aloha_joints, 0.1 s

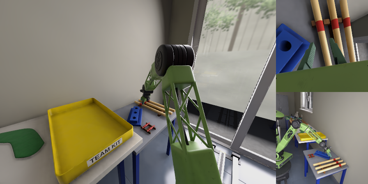R joints -7 29 98 0 18 138, 962 118 86, 56 7 -82, 65 -66 39, 44. Torso joints 190. Base. Head 0 19. Camera 33 194 533, 94 -1 -33, -1 -100 0
[-0.130, 0.514, 1.712, -0.006, 0.313, 2.403, 0.42, 0.190, 0.000, 0.000, 0.000, -0.007, 0.336]

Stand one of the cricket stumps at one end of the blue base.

[-0.129, 0.516, 1.714, -0.004, 0.307, 2.399, 0.42, 0.190, 0.000, 0.000, 0.000, -0.007, 0.336]
